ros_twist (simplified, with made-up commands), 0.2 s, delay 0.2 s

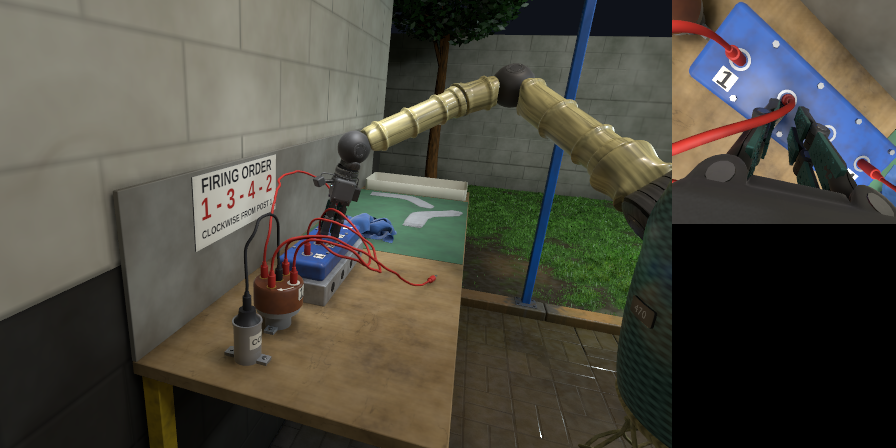R 770 -435 156, 22 5 -97, 26 -97 1, 23. Camera 597 643 520, 14 -94 -31, -99 -16 5

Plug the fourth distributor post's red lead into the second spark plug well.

twist: {linear: {x: -0.117, y: -0.027, z: 0.051}, angular: {x: -0.19, y: 0.24, z: 0.17}}
gripper: {position: 0.033}
